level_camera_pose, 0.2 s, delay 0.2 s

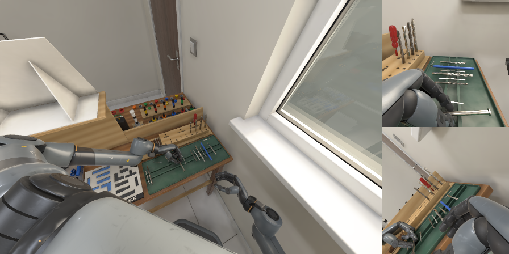R 126 607 209, -95 17 26, 29 16 94, 30, tips 17 23 123, 26 70 125, 6 70 124, -15 70 121. L -69 643 331, 49 78 -38, -67 6 -74, 0, tips 16 -37 124, 24 -57 126, 6 -44 75, -13 -41 67. Base. Head 20 48. Camera 665, 0 74 67, 100 0 0
R531652302405517526529516594030t500500500i500500500m500500500r500500500 L483661333549578462433506426000t500500500i500500500m500500500r500500500 B500500500 E500500

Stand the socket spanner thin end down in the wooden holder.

R531652302405517526529516594031 L483661333549579462435503424000t502486495i499512495m500500495r500500496
